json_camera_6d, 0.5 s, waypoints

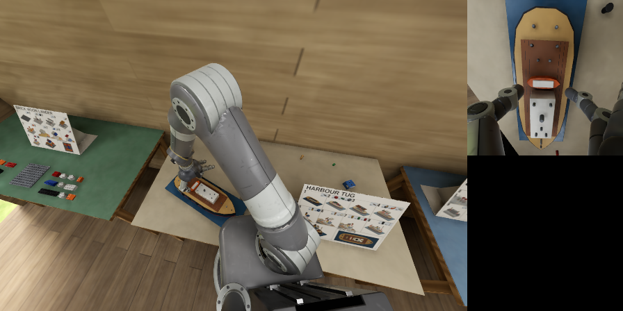R -209 141 875, 0 57 82, 54 -69 48, 72, tips 0 -49 176, 30 125 157, 0 46 178, -30 125 157. Base. Camera 926, 0 -57 -82
{"arm": {"position": [-0.209, 0.141, 0.875], "rotation": [-0.840, -0.448, 0.307, 0.543, -0.688, 0.481], "gripper": 0.072, "thumb": [0.000, -0.049, 0.176], "index": [0.030, 0.125, 0.157], "middle": [0.000, 0.046, 0.178], "ring": [-0.030, 0.125, 0.157]}, "base": [0.000, 0.000, 0.000]}

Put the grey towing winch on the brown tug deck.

{"arm": {"position": [-0.155, 0.061, 0.904], "rotation": [-0.984, -0.146, 0.100, 0.177, -0.810, 0.559], "gripper": 0.044, "thumb": [0.000, -0.036, 0.176], "index": [0.030, 0.125, 0.156], "middle": [0.000, 0.033, 0.178], "ring": [-0.030, 0.125, 0.156]}, "base": [0.000, 0.000, 0.000]}
